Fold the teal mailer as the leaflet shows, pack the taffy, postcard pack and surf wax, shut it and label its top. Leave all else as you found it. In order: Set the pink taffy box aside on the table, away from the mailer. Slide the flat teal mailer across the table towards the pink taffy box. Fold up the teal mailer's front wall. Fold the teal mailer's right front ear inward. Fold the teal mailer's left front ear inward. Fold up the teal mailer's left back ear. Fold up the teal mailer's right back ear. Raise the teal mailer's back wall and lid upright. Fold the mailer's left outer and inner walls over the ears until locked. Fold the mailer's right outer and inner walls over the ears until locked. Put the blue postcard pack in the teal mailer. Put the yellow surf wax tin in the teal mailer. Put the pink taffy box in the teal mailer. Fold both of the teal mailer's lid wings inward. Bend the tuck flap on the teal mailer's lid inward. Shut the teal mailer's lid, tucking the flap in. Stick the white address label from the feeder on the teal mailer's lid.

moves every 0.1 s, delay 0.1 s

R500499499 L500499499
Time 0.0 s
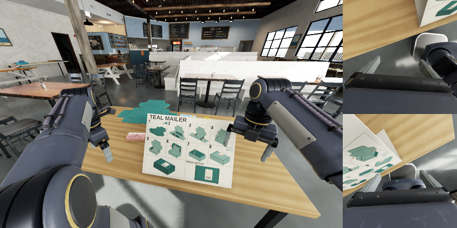C529 R568584326500600500582500443110e568547251 L432592331500600500582500443110e467540261 E535529

R500498499 L500498499
R500493499e500494499 L500493499e500494500
R500487498e500486499 L500487498e500487499
R500482498e500481499 L500481498e500481499
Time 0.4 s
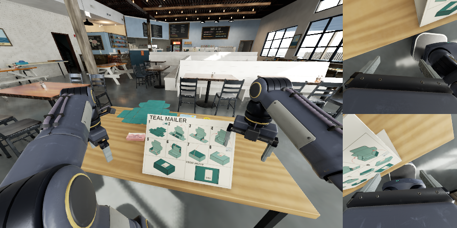C529 R568584326500600500582500443110e568547251 L432592331500600500582500443110e467540261 E535529

R500478499e500480501 L501478499e500480500
R500472499e500480502 L501473499e500479500
R500476499e500480501 L500476499e500480500
R501479499e500480500 L500478499e500480500
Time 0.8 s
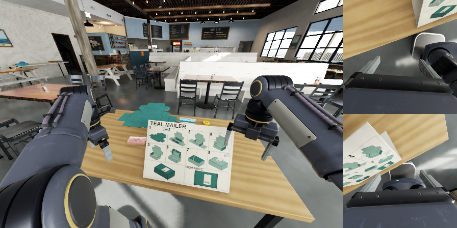C529 R568582326500600500582500443110e568547252 L432591331500600500582500443110e467540262 E535529

R501480499e500480500 L500480499e500480500
R500479498e500480500 L500479499e500480500
R500479498e500480500 L500479499e500480500
R500479499e500480500 L500479498e500480500
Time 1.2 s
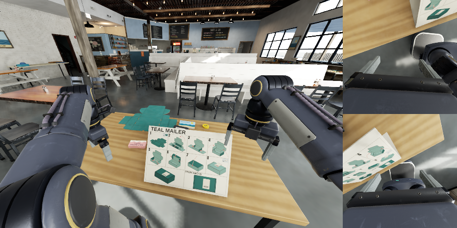C529 R568582326500600500582500443110e568548252 L432590331500600500582500443110e467541262 E535529

R500480499e500479499 L500480498e500480500
R500480499e500480500 L500480499e500480500
R500479498e500479499 L500479499e500479500
R500480498e500479499 L500479499e500480500
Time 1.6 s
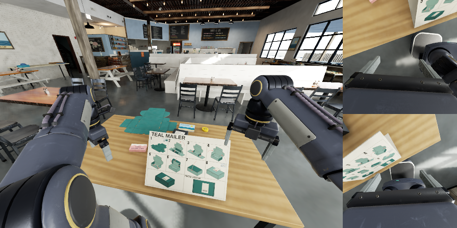C529 R568582326500600500582500443110e568548252 L432591331500600500582500443110e467541262 E535529

R500479499e500480500 L500479498e500480500
R500479499e500480500 L500480498e500480500
R500481499e500479499 L500481499e500480500
R500483498e500478498 L500483499e501479500
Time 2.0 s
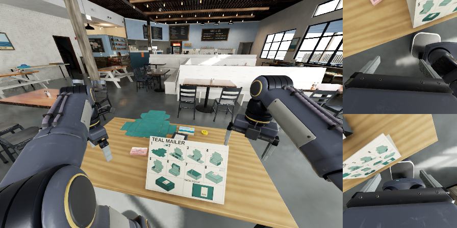C529 R568583327500600500582500443110e568548252 L432591331500600500582500443110e467541262 E535529

R500488498e501483498 L500488499e501484499
Re501492499 Le500493499
hold
hold
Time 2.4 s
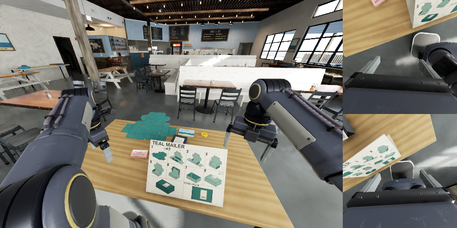C529 R568584326500600500582500443110e568547251 L432593331500600500582500443110e467540261 E535529

L500498498
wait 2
B500506503
B499517510
B497530517
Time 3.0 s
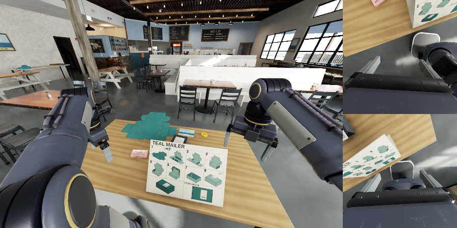C529 R568584327500600500582500443110e567547252 L432592331500600500582501443110e466540262 E535529

R496499501 B496541524
B495551529
B495557533
B494561535
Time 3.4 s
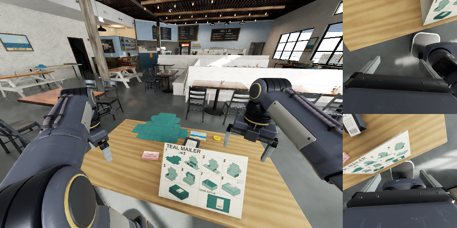C529 R568584326500600500582500443110e568547251 L432592331500600500582500443110e467540262 E535529

B493562536
B494559534
B495554532
L503498498 B495548528
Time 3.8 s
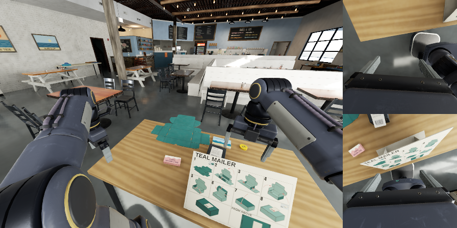C529 R568584326500600500582500443110e566547253 L432592331500600500582500443110e465540262 E535529

B496538522
B498526515
B499514508
B501507504
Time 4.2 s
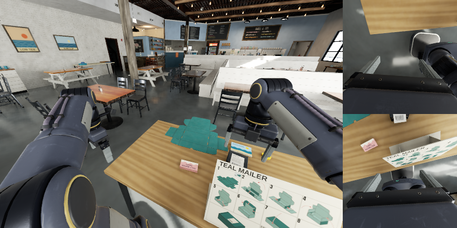C529 R569584326500600500582500443110e569547251 L433592331500600500582500443110e468540261 E535529

B503512507
B505523512
B506535518
B508545524
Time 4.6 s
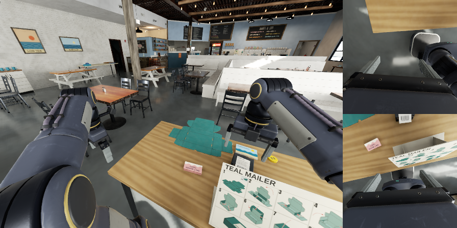C529 R568584327500600500582500443110e565547254 L432592331500600500582500443110e464540263 E535529

B509553528
B510559531
B511562532
R499499499 B511561533
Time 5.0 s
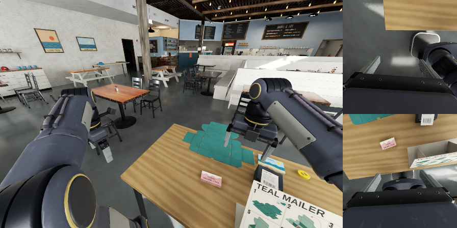C529 R568584327500600500582500443110e565547255 L432592331500600500582500443110e464540264 E535529

B510559531
B509554529
B508548526
B507541522
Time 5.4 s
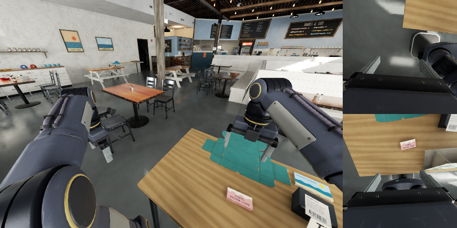C529 R568584326500600500582500443110e569547251 L432592331500600500582500443110e467540261 E535529

B506530515
B504518509
hold
hold
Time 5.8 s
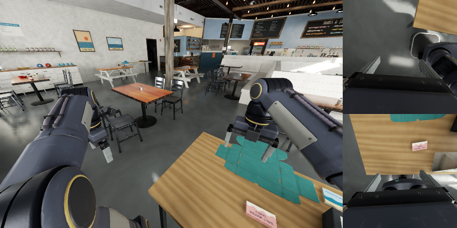C529 R569584326500600499582500443110e569547250 L433592331500600500582500443110e468540260 E535529

hold
hold
R499500500 L499500500
E488506
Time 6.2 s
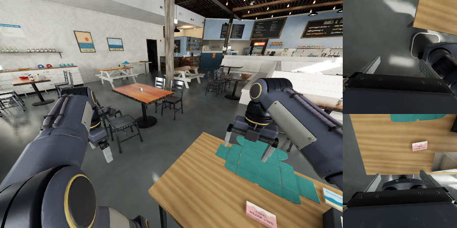C529 R568584326500600500582500443110e568547251 L432592331500600500582500443110e467540261 E535529

E461519
E428534
E402547
E393552
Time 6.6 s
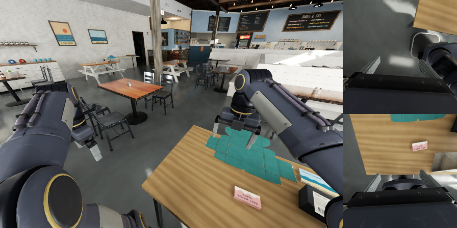C534 R548582338500600500592500460110e563545264 L414590316500600500591500460110e461538254 E524534

E403547
E431533
hold
hold
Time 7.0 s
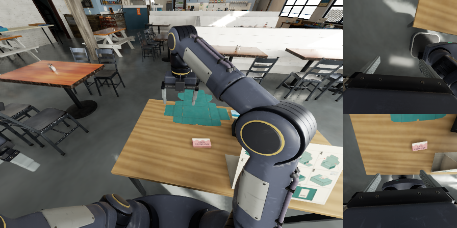C545 R502578348500600500600500499110e544541286 L386586276500600500600500499110e454534238 E501545

hold
hold
hold
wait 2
R501496499 L501496499
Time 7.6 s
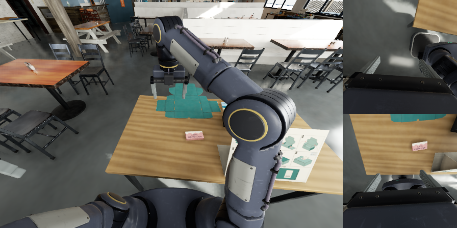C546 R500578348500600500600500501110e543541287 L385586274500600500600500500110e454534237 E500546

R501489499e500491500 L501489499e500491500
R501481499e500482500 L501482499e500482500
R501477498e500478500 L501477499e500478500
R501477498e499480500 L501476498e500479500
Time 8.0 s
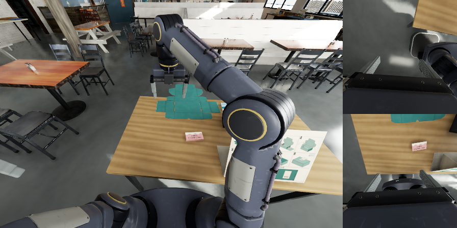C546 R500577348500600500600500501110e543540287 L385585274500600500600500500110e454533237 E500546

R501479499e500480500 L500479499e500480500
R501485499e501480499 L500485499e500481500
L501494499
hold
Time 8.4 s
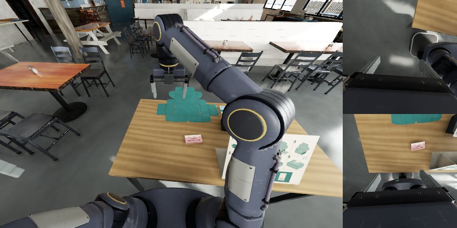C546 R500578348500600500600500501110e543541287 L385586274500600500600500500110e454534237 E500546

hold
hold
hold
R510518502500509500478 L514500517501505501500
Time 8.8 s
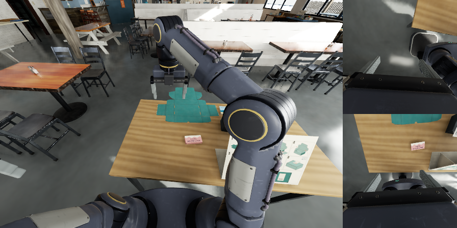C546 R500577348500600500600500501110e543541287 L385586274500600500600500500110e454534237 E500546

R520538505500519500500 L526503535502510503500
R526545507500522500500 L530509541503512504500
R526545507500522500500 L529515541503512503460
R523544506501522500500 L528520539503512502460e496500498
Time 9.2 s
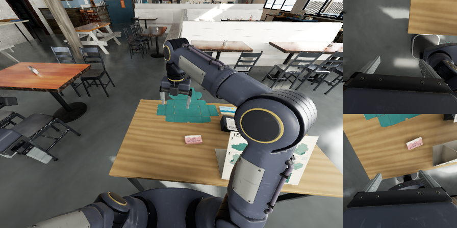C546 R509596352500600499595499470090e548539284 L397590291496600503599505484110e454535233 E500546

R523543506501522500500 L527522537503512503460e494499501
R523543506500521501500 L526523537503512503500e489499503
R523544506500521501500 L526523537503512503500e484499506
R524545507500522500500 L527524538503512503460e480500509
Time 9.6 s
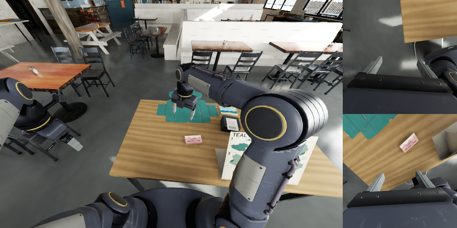C546 R520619355500600499578500437088e551540286 L410602310492599508593511464077e450534235 E500546

R523543507501521500500 L526524537503512502460e476500512
R524544506501522500500 L526525537503513502460e471500517
R523544506500522500500 L526524537503513503460
R523543506500521500500 L526523537503512503460
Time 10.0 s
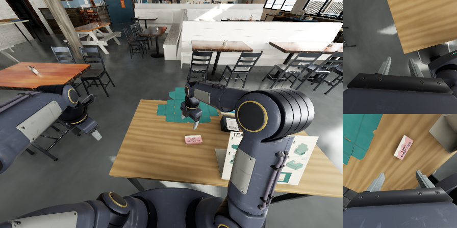C546 R529636358500600500556500417088e550542291 L420612325490599513585515450036e437535242 E500546

R523543506501521500500 L526524537503512503464
R522545506501521500500 L526524538503512503500
R518546505500521500500 L526524538503512502500
R512547503500521500500 L526524537503512502500
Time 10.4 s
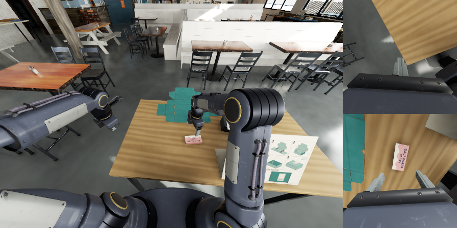C546 R538657361500600500526500404088e547548301 L431622342489598518574521436000e415542260 E500546

R507545501500520500500 L527524537504512503500
R503527500500513500500 L526523537504512503500
R502509499 L526524537503512503500
R500499499501500500500 L526524537503512503500
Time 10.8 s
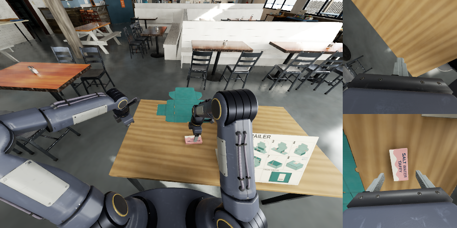C546 R540670361500600499506499400088e544554307 L443633358489596524560526424000e407553282 E500546

L526523537503512503500e503528548
L525523537503512503500e507528545
L524524537503512503500e512527541
L526524538503512503500e516527540
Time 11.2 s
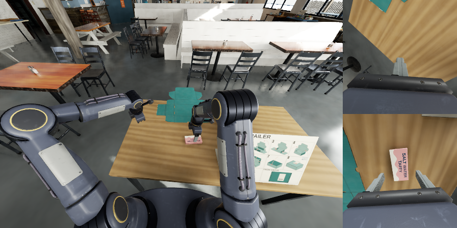C546 R540669361500600500507500400088e544554307 L454644375490595530544531416000e410565302 E500546

L525524537503512503500e518528537
L524524536503512503500e519528533
L523524536503512503500e521529531
L523524536503512504500e523529528
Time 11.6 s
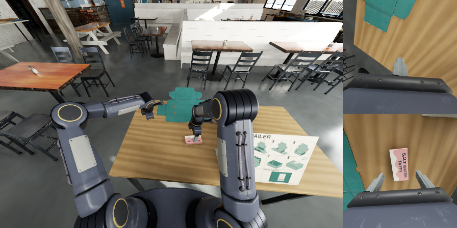C546 R540669361500600500507500400088e544554307 L466655392492593535526536410000e418577317 E500546

L523526537503512504500e525532527
L523527536503512503500
L522527535503512503500
L523528536503512503500
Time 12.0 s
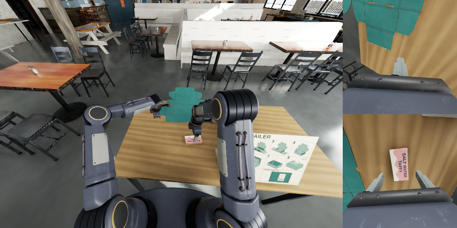C546 R540669361500600500507500400088e544554307 L476668408494592539507540409000e430591328 E500546

L521525533503511503500
L511516520503507502500
L502503507
L497498501
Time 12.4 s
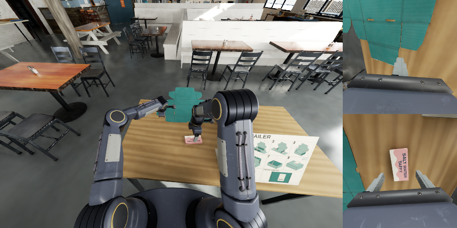C546 R540669361500600500507500400088e544554307 L483675417496590543497543410000e439600332 E500546

hold
hold
hold
L499498499
L499497499
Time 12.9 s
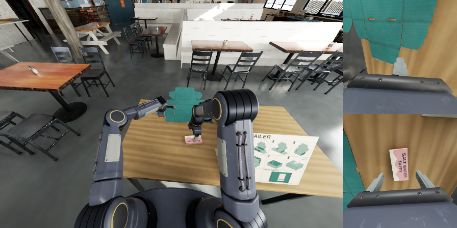C546 R540669361500600500507500400088e544554307 L482675418496590543497543410000e439600332 E500546

R500499498
hold
hold
hold
R503514499
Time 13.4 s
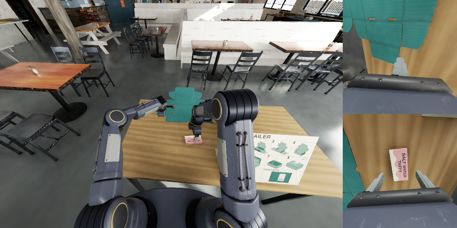C546 R540669361500600500507500400088e544554307 L482675418496590543497543410000e438600332 E500546

R505527499500501500500
R504527499
R501520499
R500516498
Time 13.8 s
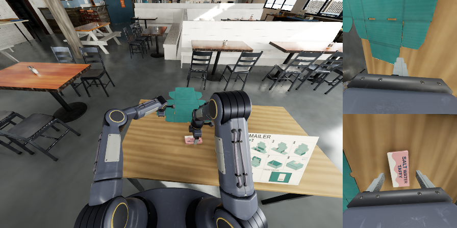C546 R541679361500600500506500400088e543559312 L482675418496590543497543410000e438600332 E500546

R500514499
R500511499
R500507499
R500503499
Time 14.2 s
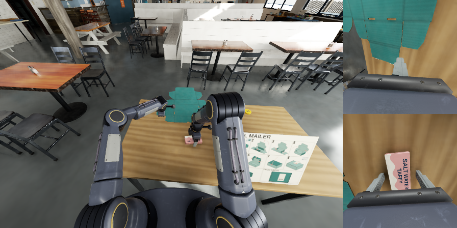C546 R541685361500600500506500400088e543562315 L482675418496590543497543410000e438600332 E500546

hold
hold
R500499499500500500465
R500500499
hold
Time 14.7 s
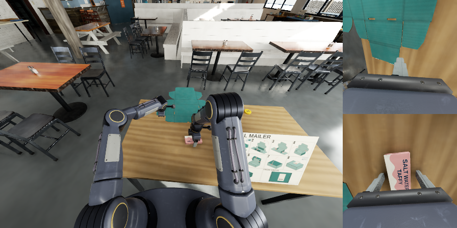C546 R541686361500600500506500400087e543563315 L482675418496590543497543410000e438600332 E500546

hold
hold
hold
hold
R500499499501500500493
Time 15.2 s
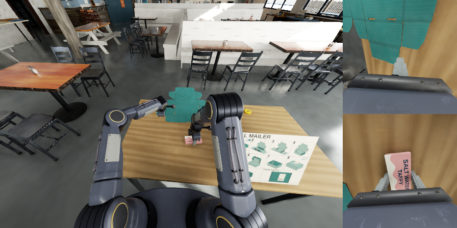C546 R541686361500600500506500400057e543563316 L482675418496590543497543410000e438600332 E500546

R500499499501500500504
R500499499500500500500
hold
hold
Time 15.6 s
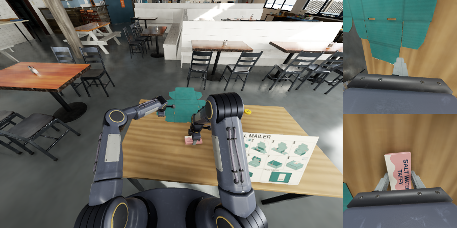C546 R541686361500600500506500400057e543563315 L482675418496590543497543410000e438600332 E500546

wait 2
R500489499
R499479496
R490482479
R480489461
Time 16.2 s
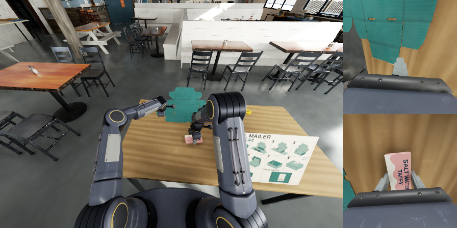C546 R541680359500600500506500400057e542557310 L482675418496590543497543410000e438600332 E500546

R475494453
R475496452
R476498452
R476498451
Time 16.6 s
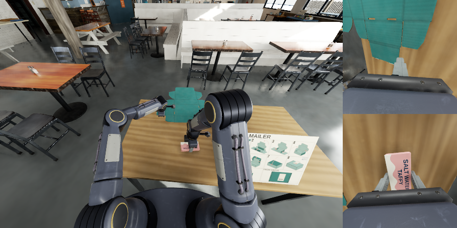C546 R530678339500600501506501400057e535550300 L482675418496590543497543410000e438600333 E500546

R476499451
R476499453500499500500
R476499453
R478499455
